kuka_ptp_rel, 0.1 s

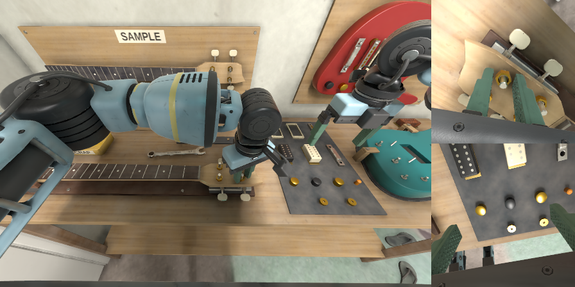R joints 131 58 -88 107 -80 100 50, 479 -309 1017, 0 0 -100, -1 -100 0, 110. L joints 125 2 -95 93 96 -85 116, 428 -73 928, 0 0 -100, -43 90 0, 25. Torso joints 392. Base. Camera 200 1 1296, 69 0 -72, 1 -100 0

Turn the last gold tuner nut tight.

R: PTP_REL {A1 0.02, A2 0.00, A3 0.01, A4 0.07, A5 0.01, A6 0.01, A7 0.07}
R: GRIP(109.1)
L: PTP_REL {A1 0.07, A2 0.10, A3 -0.10, A4 0.31, A5 -0.21, A6 0.23, A7 13.20}
